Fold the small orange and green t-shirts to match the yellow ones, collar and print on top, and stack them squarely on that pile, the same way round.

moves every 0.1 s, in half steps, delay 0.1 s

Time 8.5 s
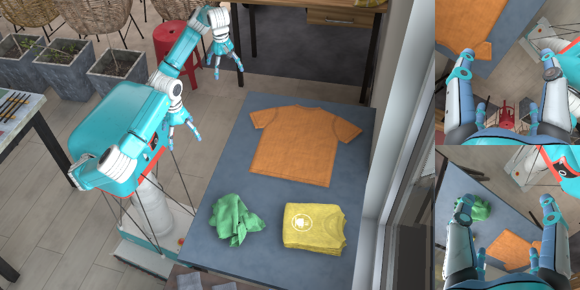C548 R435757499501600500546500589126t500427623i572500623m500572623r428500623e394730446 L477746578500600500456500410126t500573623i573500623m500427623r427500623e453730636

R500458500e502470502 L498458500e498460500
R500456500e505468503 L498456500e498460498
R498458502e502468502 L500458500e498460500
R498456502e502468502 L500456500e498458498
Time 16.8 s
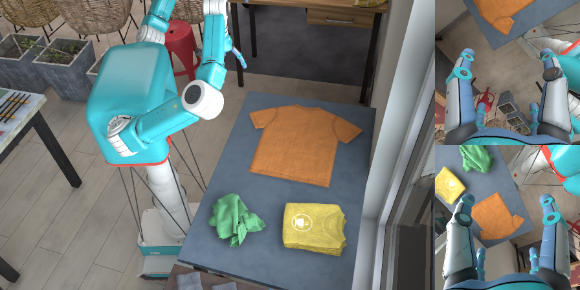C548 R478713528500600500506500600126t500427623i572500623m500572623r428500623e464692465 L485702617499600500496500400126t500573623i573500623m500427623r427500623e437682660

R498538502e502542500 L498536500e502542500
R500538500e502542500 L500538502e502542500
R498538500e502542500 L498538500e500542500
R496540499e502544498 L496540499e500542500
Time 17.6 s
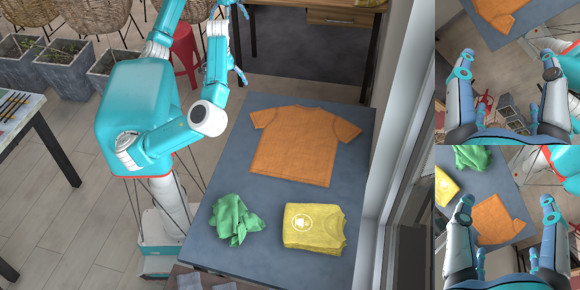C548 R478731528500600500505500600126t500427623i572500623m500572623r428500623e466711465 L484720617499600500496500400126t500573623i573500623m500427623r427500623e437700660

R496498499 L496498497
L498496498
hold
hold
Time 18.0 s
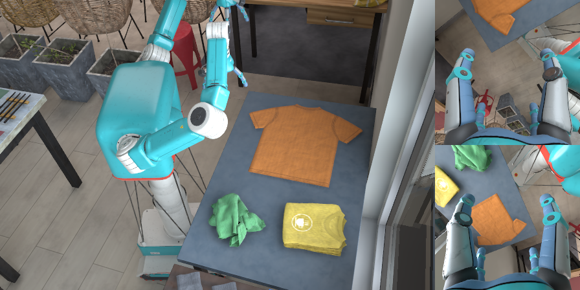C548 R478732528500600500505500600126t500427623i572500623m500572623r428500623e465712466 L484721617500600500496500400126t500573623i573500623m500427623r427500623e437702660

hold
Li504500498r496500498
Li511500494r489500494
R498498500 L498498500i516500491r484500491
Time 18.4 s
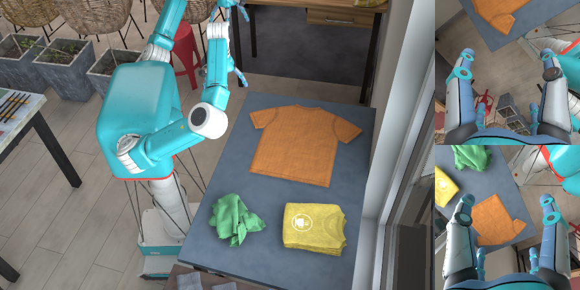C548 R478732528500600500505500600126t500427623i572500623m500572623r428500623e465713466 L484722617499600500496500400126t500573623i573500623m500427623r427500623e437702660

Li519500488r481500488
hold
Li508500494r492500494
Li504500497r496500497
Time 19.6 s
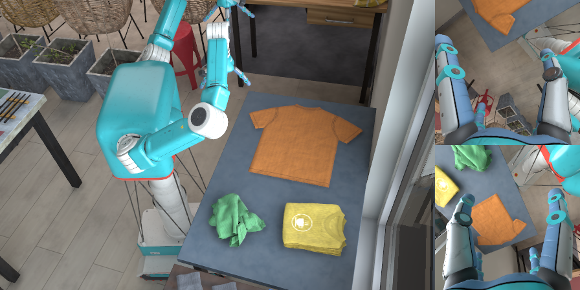C548 R478733528500600500505500600126t500427623i586500617m500572623r414500617e465713466 L484722617499600500496500400126t500573623i596500609m500427623r404500609e437702660

Ri504500496r496500496
Ri502500498r498500498
R498500500t500504500i504500497m500496500r496500497 L498500500t500496500m500504500
R500508498500496500500t500512500m500488500 L500508498500496500500t500488500m500512500
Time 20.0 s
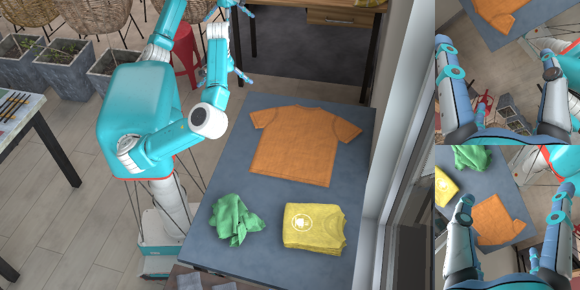C548 R478733528500600500505500600126t500427623i592500612m500572623r408500612e465713466 L484722617499600500496500400126t500573623i596500609m500427623r404500609e437702660

R502518498500492500500t500512500e500504488 L503520496500492500500t500488500m500512500
R506530497500486500500t500510499m500490499e498502482 L505536493500486500500t500490500m500511500
R509542495500482500500t500507500m500490500e499504478 L505550491500482500500t500493500m500511500
R511556493500476500500t500505500m500489500e499506474 L509564489500476500500t500495500m500511500
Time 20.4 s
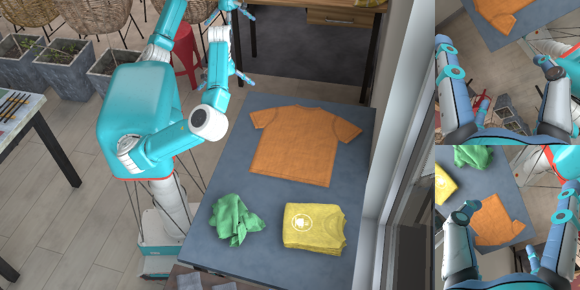C548 R479737528500600500499500600106t500440623i596500609m500560623r404500609e466713464 L485726616499600500502500400106t500560623i596500609m500440623r404500609e438704661

R513566492500472500500t500505500m500488500e501510474 L512574485500472500500t500495500m500511500
R515572492500470500500t500506500m500489500e509524477 L512582483500470500500t500494500m500511500
R515576492500468500500t500507500m500489500e517540480 L512584483500470500500t500493500m500511500
R515578492500468500500t500508500m500488500e519548480 L514586486500468500500t500492500m500512500
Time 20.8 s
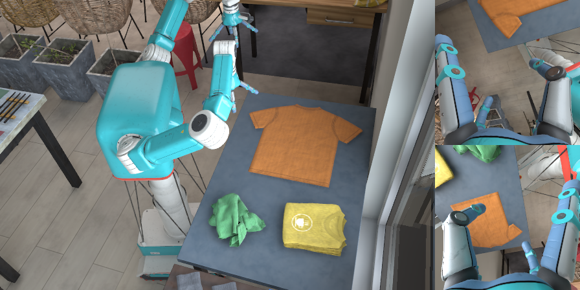C548 R482751526500600500480500598087t500447623i596500609m500547623r404500609e466716459 L488742613499600500521500402087t500553624i596500609m500453624r404500609e439707663

R515578492500468500500t500508500m500488500 L514586484498468500500t500492500m500512500
R515576492500468498500t500508500m500488500 L512586483498468498500t500492500m500512500
R515576492500468498500t500509500m500487500 L512586483500468498500t500492500m500513500
R515576490500468500500t500512500m500494500 L512586483500468500500t500488500m500506500
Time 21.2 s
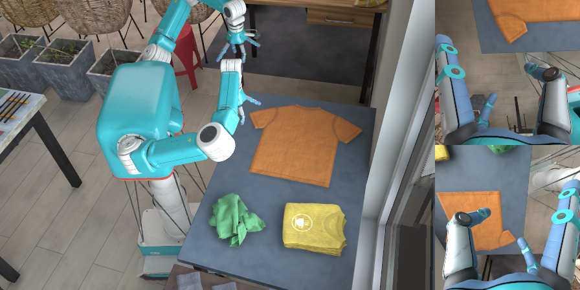C548 R485768524500600500457500590064t500457623i596500609m500534623r404500609e470727455 L491762610500600500544500410064t500543624i596500609m500466624r404500609e443711663

R517576490500468500500t500512500m500494500 L514586484500468500500t500487499m500506499e528514488
R517576492500468500500t500512500 L514586484500468500500t500487499e530512484
R515576492500468500500t500507498i499500501m500486496r501500501 L512586483500470500500t500493497i499500500m500514495r501500500
R515576492500468500500t500503500i500500499m500499500r500500499 L512586483500470500500t500498500i500500499m500501500r500500499
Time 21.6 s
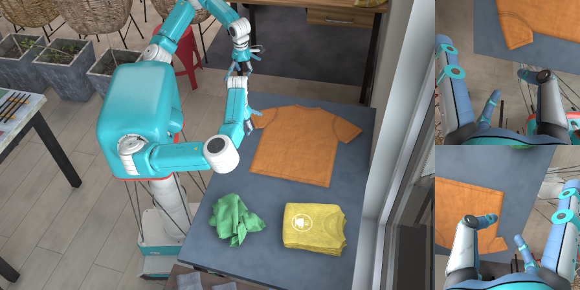C548 R489785522500600500436500577042t500471623i596500609m500526624r404500609e473738453 L494781606499600500564500423041t500529623i596500609m500474623r404500609e449714660

R515576492500468498500t500502500i500500499r500500499 L512584483500468498500t500494498i499500500m500509497r501500500
R515576492502468498500i501500499r499500499 L514584484498468498500t500485494i499500501m500518491r501500501
R515576492500470500500 L512584483498468500500t500500501i503500497m500499500r497500497e540528473
R515574492500470500500m500501500 L512582483500470500500t500505503i503500497m500490504r497500497
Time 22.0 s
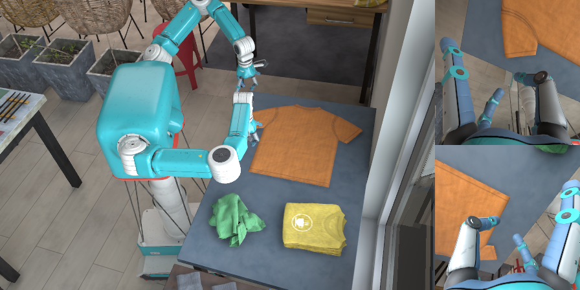C548 R493803520500600500420500560035t500475623i596500608m500523623r404500608e474749451 L498800603500600500580500440021t500520620i592500612m500485619r408500612e457720656

R515570492500470498500 L512578485500472500500t500508504
R513560492500474498500 L510568487500474500500i502500498r498500498
R509548495500480500500 L508554489500478498500i504500496r496500496
R506534497500486500500 L505540491500484498500
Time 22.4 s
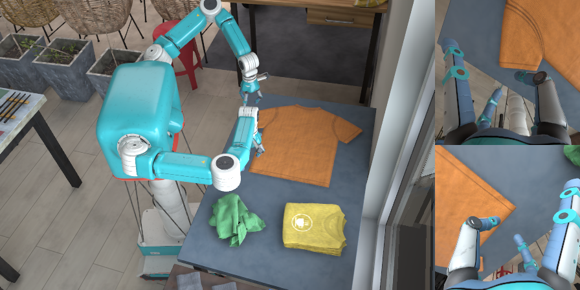C548 R496818519500600500409500541036t500475623i597500608m500524623r403500608e474758451 L501818600499600500591501459034t500525623i592500613m500477623r408500613e466727650

R504524497500490500500 L503526494500490500500
R500512498500494500500 L502512498
L500502500
hold
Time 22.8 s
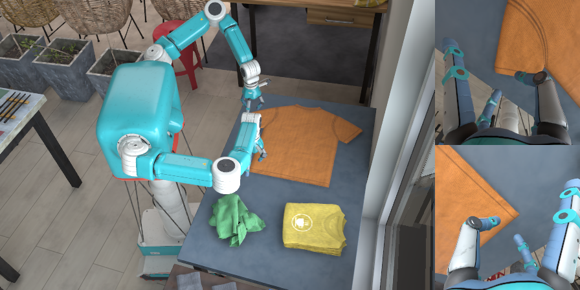C548 R498824518500600500406500533036t500475623i597500608m500524623r403500608e474761451 L502824598500600500594501467036t500525623i592500612m500476623r408500612e469731648

hold
hold
hold
hold
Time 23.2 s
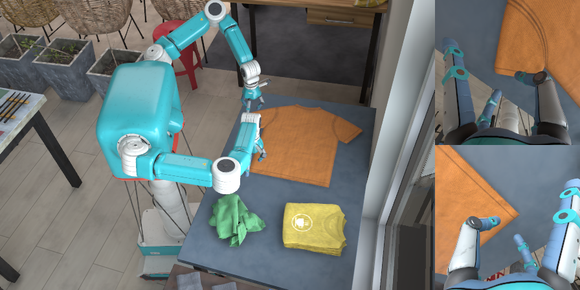C548 R498824518500600500406500533036t500475623i597500608m500524623r403500608e474761451 L502824598500600500594500466036t500525623i592500612m500476623r408500612e469731648

R498494500 L498494500
hold
hold
L498496500
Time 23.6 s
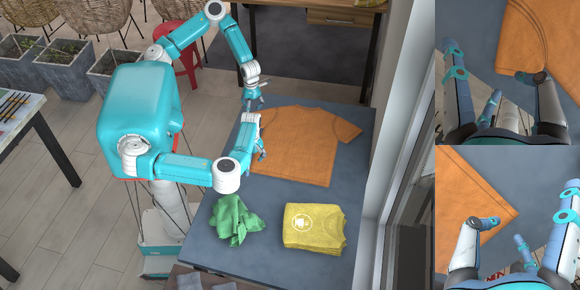C548 R498824518500600500406500533036t500475623i597500608m500524623r403500608e474761451 L502824598500600500594500466036t500525623i592500612m500476623r408500612e469731648

hold
hold
R500512498 L499512504500498500500
R504526499 L501528506
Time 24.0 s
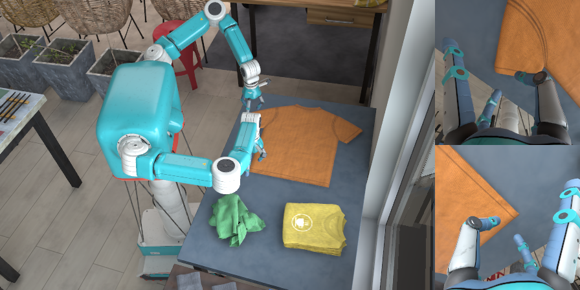C548 R498824518500600500406500533036t500475623i597500608m500524623r403500608e474761451 L502824598500600500594500466036t500525623i592500612m500476623r408500612e469731648

R506538497 L503538508
R506540497500500498500 L505540509498500498500
R504538497 L505538509e509518493
R503530496 L503532506e509516491
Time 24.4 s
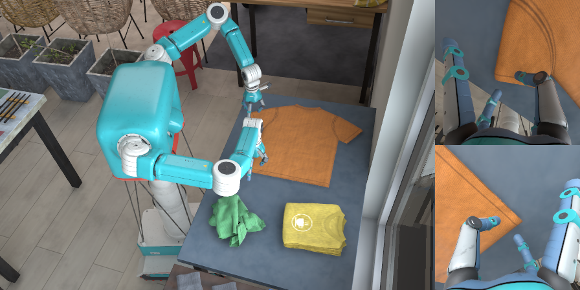C548 R499832517500600500406500533036t500475623i597500608m500524623r403500608e474765451 L503832600500600500594500467036t500525623i592500612m500476623r408500612e470735648

R503518496 L502518502
hold
hold
L498496500
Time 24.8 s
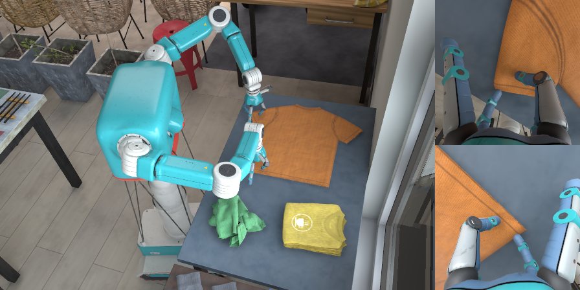C548 R500836517500600500406500533036t500475623i597500608m500524623r403500608e473768452 L504837601500600500594500467036t500525623i592500612m500476623r408500612e471737647

hold
R498500500 L500500500
R498502500 L498502500
R498504500 L498504500
R498504502 L498504500
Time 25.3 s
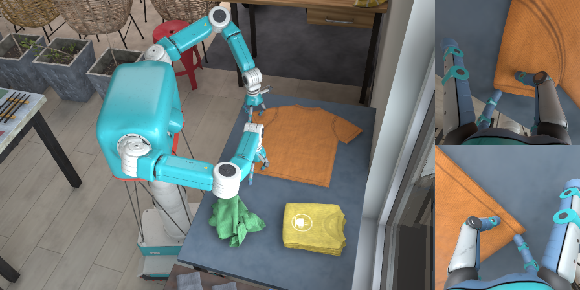C548 R500837517500600500406500533036t500475623i597500608m500524623r403500608e473768452 L504837601500600500594499467036t500525623i592500612m500476623r408500612e471738647

R498504502 L498504500
R498504500 L498502500
R498504500 L498504500
R500504500 Lm500499500
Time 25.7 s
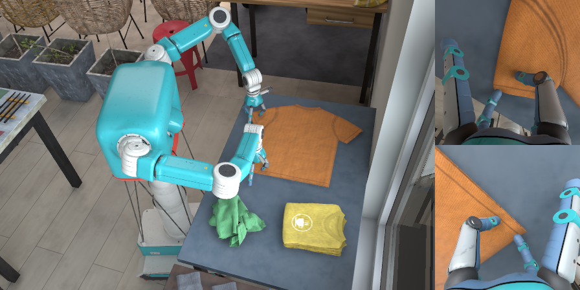C548 R500838517500600500406500533036t500475623i597500608m500524623r403500608e473769452 L504838601500600500594500467035t500525623i592500612m500476623r408500612e472738646

R500506500
Rm500501500
R498504500
Lm500498501
Rt500499501m500501501
hold
Lm500498502
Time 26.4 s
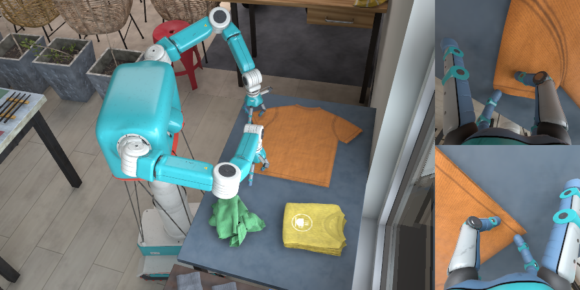C548 R500839517501600500406501533035t500476623i597500608m500524623r403500608e473769452 L504838601501600500594499467035t500525623i592500612m500476622r408500612e472739646

Rm500502501
Rt500504501m500497501 Lt500496500m500502501
Rt500505500m500496500 L498504502m500504500
Rt500505500m500495500 Lt500495500m500504500
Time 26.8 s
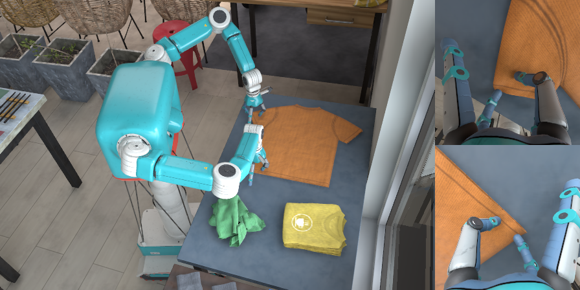C548 R500838517501600500406501533033t500477624i597500608m500523623r403500608e473769452 L504838601500600500594500467033t500523623i592500612m500477623r408500612e472739646

R498504500t500506500m500495500 Lt500495500m500504500
Rt500505500m500495500 Lm500504501
Rt500505500m500495500 Lt500496500
Rt500505500m500495500 Lt500496500m500503501
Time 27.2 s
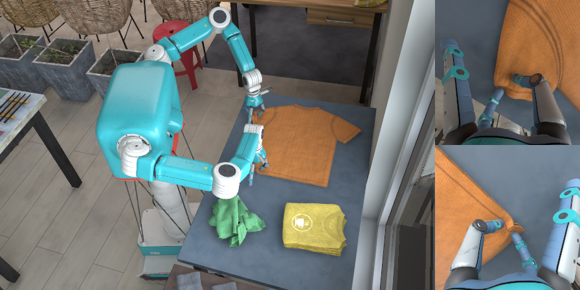C548 R500839517501600500406501533020t500484623i597500608m500518623r403500608e473769452 L504838601501600500594499467023t500518623i592500612m500482623r408500612e472739646

Rt500505500m500495500 Lt500496500m500504500
Rt500505500m500495500 Lt500496500m500504500
R498504500t500504500m500495500 Lt500496500m500504500
Rt500504500m500495500 L498502502t500496500m500503501
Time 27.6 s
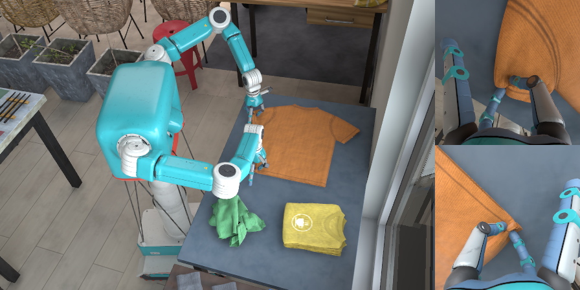C548 R500839517501600500406501533009t500490623i597500608m500512623r403500608e473769452 L504838601501600500594499467013t500513623i592500612m500486622r408500612e472739646

Rt500504500m500495500 Lt500496500m500503501
Rt500505500m500495500 L498504502t500496501m500503501
Rt500505500m500494500 Lt500496500m500504500
Rt500507496i499500501m500489494r501500501 Lt500495500m500504500
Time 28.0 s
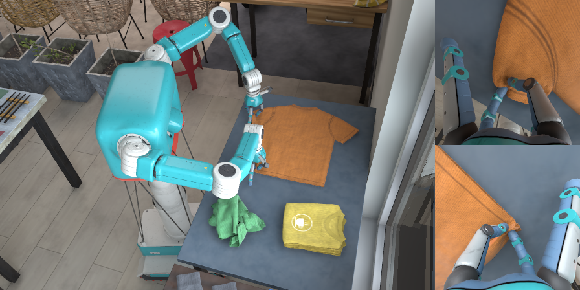C548 R500838517501600500406501533003t500493624i597500608m500509624r403500608e473769452 L504838601501600500594499467005t500509623i592500612m500490623r408500612e472739646

Rt500519487i495500504m500472480r505500504 Lt500495500m500504501
R498506498t500529475m500461461 L498504502t500498500m500504500
Rt500531473i495500504m500459457r505500504 Lt500492496m500510495
Ri495500504r505500504 Lt500479486i502500499m500527480r498500499
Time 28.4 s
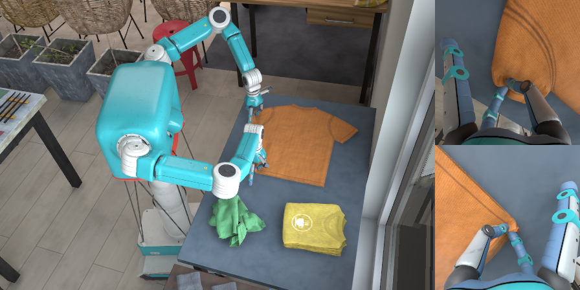C548 R500838517501600500406501533000t500495623i593500611m500508623r407500611e473769452 L504838601501600500594499467001t500507624i592500612m500492624r408500612e472738646

Ri495500504r505500504 L498504502t500470474i499500501m500538462r501500501
Ri494500504r506500504 Lt500468471i496500503m500540457r504500503
Ri494500504r506500504 Li494500504r506500504
Ri494500504r506500504 Lt500469472i494500504r506500504
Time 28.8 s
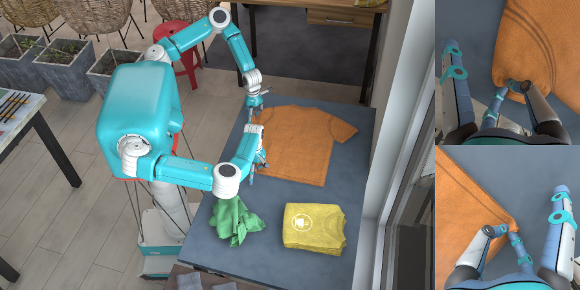C548 R500838517501600500406501533000t500495623i587500616m500508623r413500616e473769452 L504838601501600500594499467000t500505624i590500614m500493623r410500614e472738646

Ri494500503r506500503 Li494500504r506500504
Ri494500503r506500503 Li494500504r506500504
Ri495500503r505500503 L498504502i494500503r506500503
Ri495500502r505500503 Li496500502r504500502
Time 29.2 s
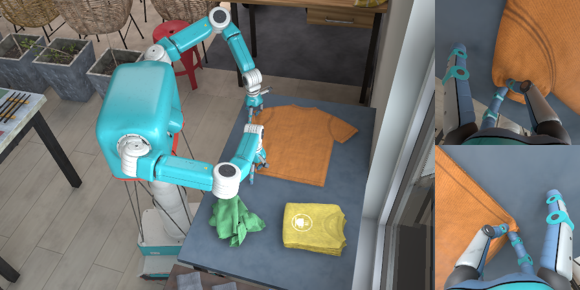C548 R500838517501600500406501533000t500495623i580500620m500508623r420500620e473769452 L504838601501600500594499467000t500505623i583500618m500493623r417500618e472738646

Ri496500502r504500502 Li497500502r503500502
Rr502500501 Li496500502r504500502
Rr501500500
Rr501500500 Li499500500r501500500
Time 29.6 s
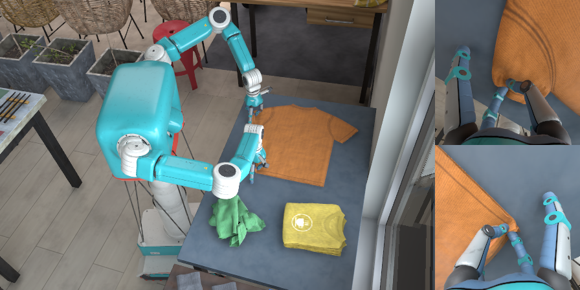C548 R500838517501600500406501533000t500495623i576500622m500508623r424500622e473769452 L504838601501600500594499467000t500505623i578500621m500493623r422500621e472738646

Li499500500r501500500
Li498500500r502500501
R498506500 Li498500501r502500501
hold
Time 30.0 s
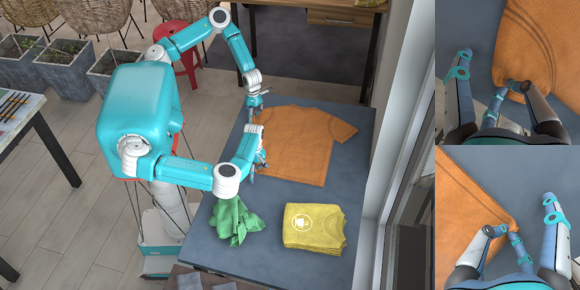C548 R500838517501600500406501533000t500495623i575500622m500508623r424500622e473769452 L504838601501600500594499467000t500505623i576500622m500493623r424500622e472738646

hold
R498504498
Lm500540458
hold
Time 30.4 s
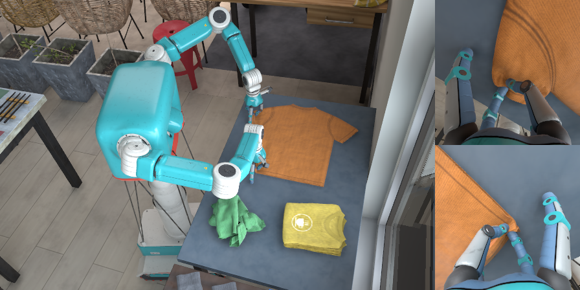C548 R500838517501600500406501533000t500495623i575500622m500508623r424500622e473769452 L504838601501600500594499467000t500505623i575500622m500493623r424500622e472738646

hold
R496496499 L498496502
R496488497 L496488501
R496482497500500502500 L496482499502500502500
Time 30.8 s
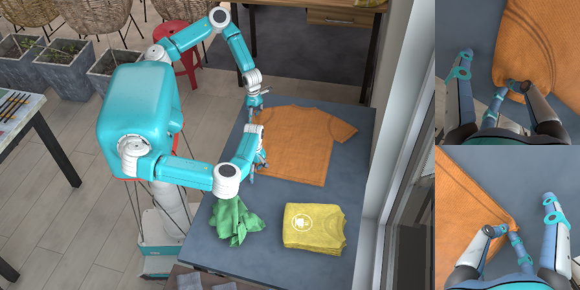C548 R500838517500600500406500533000t500495623i575500622m500508623r424500622e473769452 L504838601500600500594500467000t500505623i575500622m500493623r424500622e472738647

R492478497 L492476497
R486480496 L488478496
R483486494 L484484496
R479492493 L478490495
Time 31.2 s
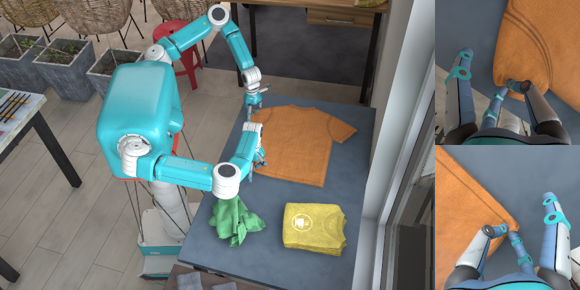C548 R498835516500600500406500533000t500495623i575500622m500508623r425500622e473767450 L502834600500600500594501467000t500505623i575500622m500493623r424500622e471736647

R475494491 L473492492
R475494491 L473492492
R477496493 L479494493
L488496496
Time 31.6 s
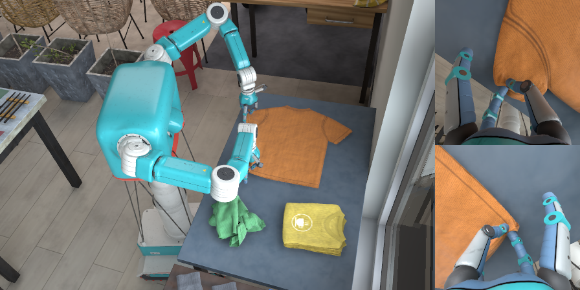C548 R493834514500600500406500533000t500495623i575500622m500508623r425500622e472767447 L497833599500600500594500467000t500505623i575500622m500493623r424500622e470734648

R494498499 L494498499
L498498500
hold
hold
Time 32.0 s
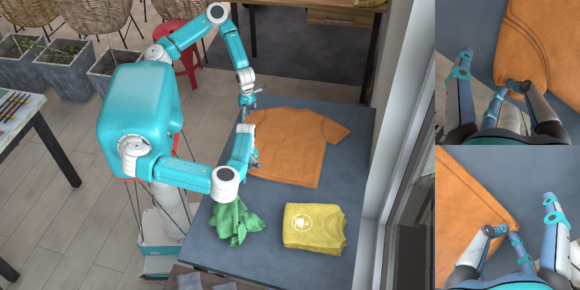C548 R492834514500600500406500533000t500495623i575500622m500508623r425500622e472767446 L496833598500600500594500467000t500505623i575500622m500493623r424500622e470734648

hold
hold
R493498491 L493498491
R486498480 L486498482
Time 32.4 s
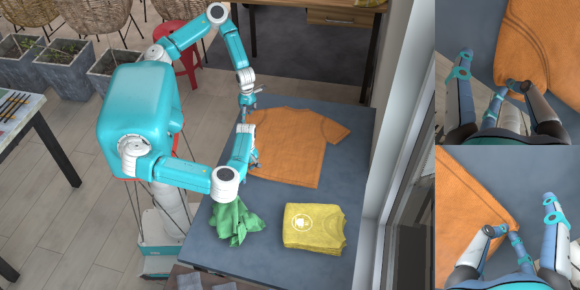C548 R492834514500600500406500533000t500495623i575500622m500508623r425500622e472767446 L496833598500600500594501467000t500505623i575500622m500493623r424500622e470734648

R478498469 L476496469
R468498464 L466496463
R465498463 L462498465
R464498469 L461498471
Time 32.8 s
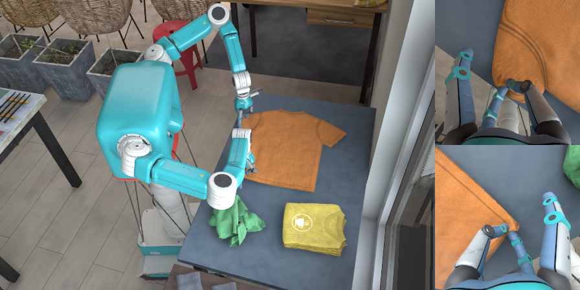C548 R487834507500600500406500533000t500495623i575500622m500508623r425500622e470766440 L491833591500600500594500467000t500505623i575500622m500493623r424500622e472734644

R463498477 L461498477e506490483
R462498483 L462498483
R461496487 L463498489
R460496495 L460498497
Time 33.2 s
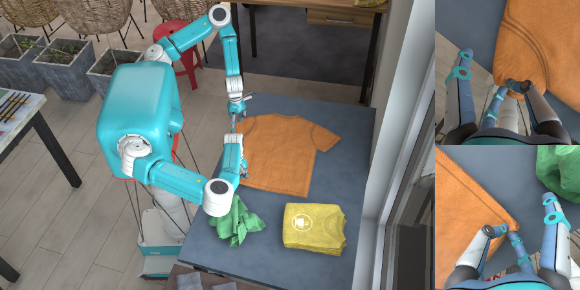C548 R479834502500600500406500533000t500495623i575500622m500508623r425500622e466766434 L483833587500600500594500467000t500505623i575500622m500493623r424500622e473732640

R458498500 L457496502
R457498504 L457496506
R465498505 L463498507
R473498507 L473498507
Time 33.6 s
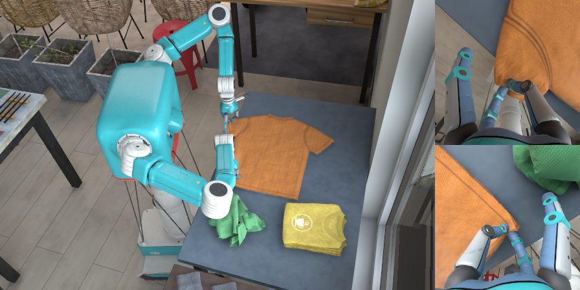C548 R471834503500600500406500533000t500495623i575500622m500508623r425500622e466767432 L475833587500600500594500467000t500505623i575500622m500493623r424500622e473732641

R485498504 L485498504
hold
hold
hold
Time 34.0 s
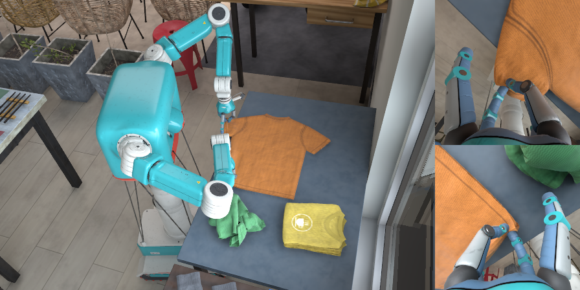C548 R468834503499600500406500533000t500495623i575500622m500508623r425500622e466768433 L472833587500600500594500467000t500505623i575500622m500493623r424500622e472732642

hold
R500494502 L502490500
R500492500502500502500 L506482499500500502500
R502490500503500506500 L510474497
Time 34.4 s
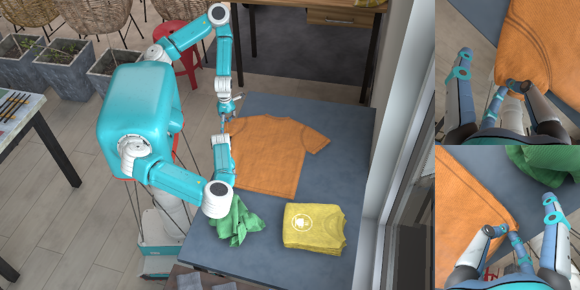C548 R468834504499600500406499533000t500495623i575500622m500508623r425500622e466767433 L473832587500600500594500467000t500505623i575500622m500493623r424500622e472732642

R502488498503500508500 L515468496502500502500e495478495
R504486499503500510500 L521462493501500504500e493472493
R506484497504500513500 L525458491501502504500
R508484497504500515500 L532458490501500504500
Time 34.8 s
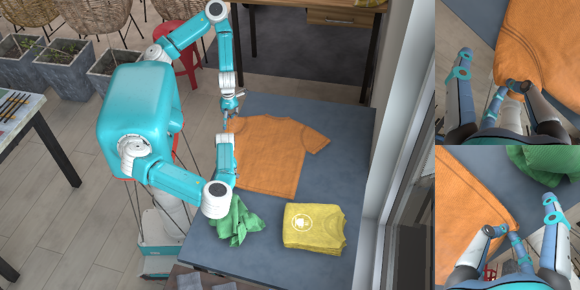C548 R469831503492600503406492533000t500495623i575500622m500508623r425500622e465766432 L476825586497600501594503467000t500505623i575500622m500493623r424500622e471727642

R508484497504500515500e499490496 L536458487503500506500
R508484497506500515500e497490494 L541460483503500506500
R511484495506500517500 L545462482501500506500
R511486495506500517500 L549466482501500506500
